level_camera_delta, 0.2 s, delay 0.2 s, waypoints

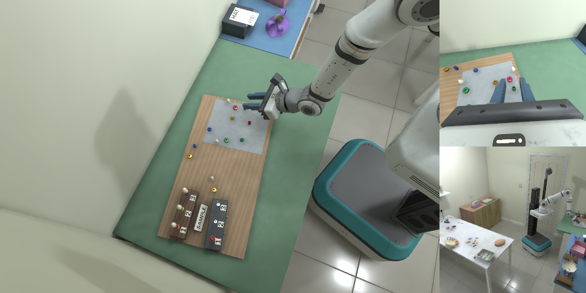R 57 831 514, -75 56 36, 43 0 90, 29. Camera 900, -4 92 39, 100 5 0

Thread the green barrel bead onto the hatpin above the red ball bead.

R492519503500498500500
